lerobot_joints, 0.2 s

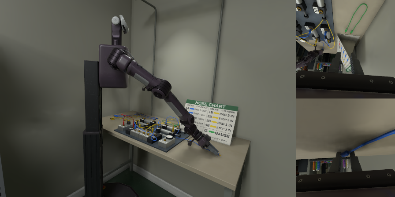R joints 59 15 -120 35 -19 -40 -31, 689 -309 865, 67 -46 -58, 56 83 0, 21. L joints 51 106 -76 120 -24 18 65, 429 348 1127, 50 -50 -71, 71 71 1, 24. Torso joints 913. Base. Camera 114 -1111 1339, 15 97 -16, 99 -15 4
{"right_j1.pos": 59.3, "right_j2.pos": 14.6, "right_j3.pos": -119.7, "right_j4.pos": 34.5, "right_j5.pos": -18.6, "right_j6.pos": -39.8, "right_j7.pos": -31.0, "right_grip.pos": 19, "left_j1.pos": 50.9, "left_j2.pos": 105.9, "left_j3.pos": -75.8, "left_j4.pos": 120.4, "left_j5.pos": -24.0, "left_j6.pos": 17.9, "left_j7.pos": 65.3, "left_grip.pos": 21, "t1.pos": 913.1, "forward.pos": 0.0, "left.pos": 0.0, "turn_left.pos": 0.0}

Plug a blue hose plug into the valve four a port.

{"right_j1.pos": 58.8, "right_j2.pos": 14.1, "right_j3.pos": -119.7, "right_j4.pos": 33.4, "right_j5.pos": -18.5, "right_j6.pos": -39.1, "right_j7.pos": -31.2, "right_grip.pos": 0, "left_j1.pos": 50.9, "left_j2.pos": 105.8, "left_j3.pos": -75.7, "left_j4.pos": 120.4, "left_j5.pos": -24.1, "left_j6.pos": 17.9, "left_j7.pos": 65.4, "left_grip.pos": 21, "t1.pos": 912.8, "forward.pos": 0.1, "left.pos": -0.1, "turn_left.pos": 0.0}
